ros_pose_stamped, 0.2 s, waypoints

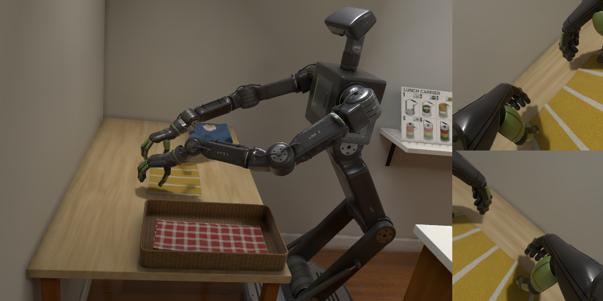R 705 -103 38, 20 13 -97, 95 23 22, 49, tips 15 15 124, 21 79 125, 4 79 125, -12 78 122, -28 81 109. L 700 88 39, 23 -6 -97, -94 23 -24, 50, tips 15 -15 124, 21 -79 125, 4 -79 125, -13 -78 122, -28 -81 109. Base. Camera 669 1410 722, -15 -91 -38, -98 11 13
right_pose: {position: {x: 0.7050, y: -0.1035, z: 0.0378}, orientation: {x: 0.611, y: 0.783, z: 0.114, w: 0.038}}
right_gripper: {position: 0.0492}
right_thumb: {thumb_x: 0.0151, thumb_y: 0.0150, thumb_z: 0.1244}
right_index: {index_x: 0.0210, index_y: 0.0791, index_z: 0.1254}
right_middle: {middle_x: 0.0041, middle_y: 0.0792, middle_z: 0.1249}
right_ring: {ring_x: -0.0122, ring_y: 0.0777, ring_z: 0.1219}
right_little: {little_x: -0.0279, little_y: 0.0812, little_z: 0.1091}
left_pose: {position: {x: 0.7004, y: 0.0883, z: 0.0391}, orientation: {x: -0.612, y: 0.782, z: -0.095, w: 0.075}}
left_gripper: {position: 0.0496}
left_thumb: {thumb_x: 0.0151, thumb_y: -0.0147, thumb_z: 0.1240}
left_index: {index_x: 0.0207, index_y: -0.0790, index_z: 0.1252}
left_middle: {middle_x: 0.0039, middle_y: -0.0795, middle_z: 0.1251}
left_ring: {ring_x: -0.0126, ring_y: -0.0783, ring_z: 0.1218}
left_little: {little_x: -0.0275, little_y: -0.0812, little_z: 0.1091}
base: {forward: 0.0000, left: 0.0000, turn_left: 0.000}

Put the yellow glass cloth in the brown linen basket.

right_pose: {position: {x: 0.7006, y: -0.1032, z: 0.0481}, orientation: {x: 0.627, y: 0.774, z: 0.088, w: 0.029}}
right_gripper: {position: 0.0522}
right_thumb: {thumb_x: 0.0152, thumb_y: 0.0131, thumb_z: 0.1243}
right_index: {index_x: 0.0209, index_y: 0.0804, index_z: 0.1253}
right_middle: {middle_x: 0.0041, middle_y: 0.0805, middle_z: 0.1248}
right_ring: {ring_x: -0.0122, ring_y: 0.0802, ring_z: 0.1219}
right_little: {little_x: -0.0279, little_y: 0.0832, little_z: 0.1092}
left_pose: {position: {x: 0.6967, y: 0.0928, z: 0.0489}, orientation: {x: -0.629, y: 0.772, z: -0.077, w: 0.059}}
left_gripper: {position: 0.0525}
left_thumb: {thumb_x: 0.0152, thumb_y: -0.0128, thumb_z: 0.1240}
left_index: {index_x: 0.0207, index_y: -0.0802, index_z: 0.1252}
left_middle: {middle_x: 0.0039, middle_y: -0.0807, middle_z: 0.1250}
left_ring: {ring_x: -0.0126, ring_y: -0.0806, ring_z: 0.1218}
left_little: {little_x: -0.0275, little_y: -0.0821, little_z: 0.1090}
